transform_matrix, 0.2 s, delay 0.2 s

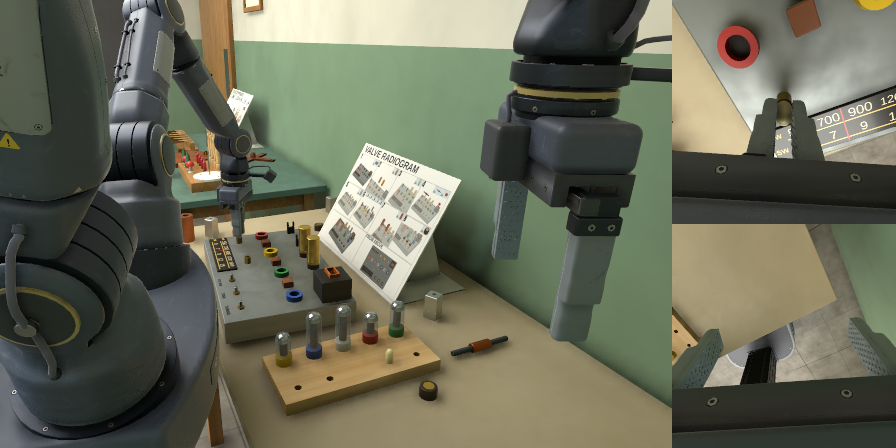R 421 -336 374, 0 0 -100, -21 -98 0, 110. L 228 555 84, 0 0 -100, -37 -93 0, 12. Base. Camera 205 -620 538, 21 91 -35, 97 -22 1
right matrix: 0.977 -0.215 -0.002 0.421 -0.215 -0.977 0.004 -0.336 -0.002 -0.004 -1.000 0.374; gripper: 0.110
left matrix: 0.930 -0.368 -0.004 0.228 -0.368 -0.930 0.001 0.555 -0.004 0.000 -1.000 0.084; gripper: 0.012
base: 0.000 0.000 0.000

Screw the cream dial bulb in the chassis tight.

right matrix: 0.977 -0.215 -0.001 0.421 -0.215 -0.977 0.005 -0.336 -0.002 -0.004 -1.000 0.374
left matrix: 0.257 -0.967 -0.004 0.228 -0.967 -0.257 0.001 0.555 -0.002 0.003 -1.000 0.085; gripper: 0.008
